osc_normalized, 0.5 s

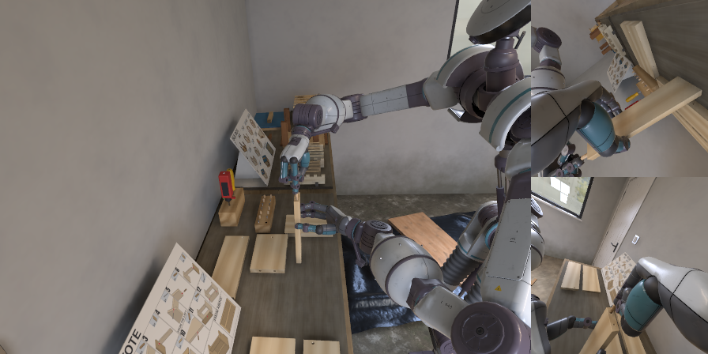R 604 69 1139, 6 34 -94, 44 83 33, 0, tips 30 54 100, 26 60 154, 8 55 93. L 590 55 1008, 100 0 2, 0 100 2, 48, tips 21 -22 153, 29 -91 154, 6 -91 154. Base. Camera 535 980 1704, 15 -86 -49, -99 -12 -9

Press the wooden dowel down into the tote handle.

[0.001, 0.000, 0.001, 0.000, 0.000, 0.000, 1.00, 0.000, 0.000, 0.000, 0.000, 0.000, 0.000, 0.000, 0.000, 0.000, 0.000, 0.000, 0.000, 0.000, 0.000, 0.000, 0.43, 0.000, 0.000, 0.000, 0.000, 0.000, 0.000, 0.000, 0.000, 0.000, 0.000, 0.000, 0.000]
